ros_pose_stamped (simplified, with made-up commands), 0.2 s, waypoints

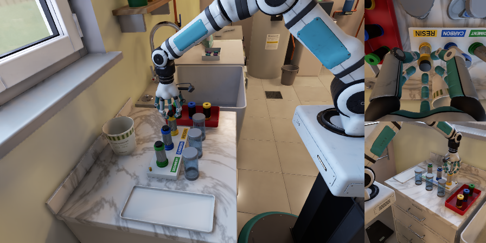R 640 -195 149, 0 0 -100, 87 50 0, 48, tips 0 -32 147, 30 -10 147, 19 26 147, -19 26 146, -30 -10 146. Base. Camera 479 556 650, 12 -80 -59, -99 -9 -8
pose: {position: {x: 0.6404, y: -0.1953, z: 0.1494}, orientation: {x: 0.502, y: 0.865, z: 0.000, w: 0.000}}
gripper: {position: 0.0480}
thumb: {thumb_x: 0.0000, thumb_y: -0.0321, thumb_z: 0.1465}
index: {index_x: 0.0304, index_y: -0.0098, index_z: 0.1467}
middle: {middle_x: 0.0191, middle_y: 0.0257, middle_z: 0.1467}
ring: {ring_x: -0.0190, ring_y: 0.0255, ring_z: 0.1464}
little: {little_x: -0.0302, little_y: -0.0095, little_z: 0.1461}
base: {forward: 0.0000, left: 0.0000, turn_left: 0.000}

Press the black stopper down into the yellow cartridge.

pose: {position: {x: 0.6400, y: -0.1952, z: 0.1498}, orientation: {x: 0.502, y: 0.865, z: -0.001, w: 0.000}}
thumb: {thumb_x: 0.0000, thumb_y: -0.0318, thumb_z: 0.1468}
index: {index_x: 0.0302, index_y: -0.0099, index_z: 0.1467}
middle: {middle_x: 0.0191, middle_y: 0.0254, middle_z: 0.1459}
ring: {ring_x: -0.0188, ring_y: 0.0254, ring_z: 0.1465}
little: {little_x: -0.0309, little_y: -0.0098, little_z: 0.1461}
base: {forward: -0.0001, left: 0.0000, turn_left: 0.000}
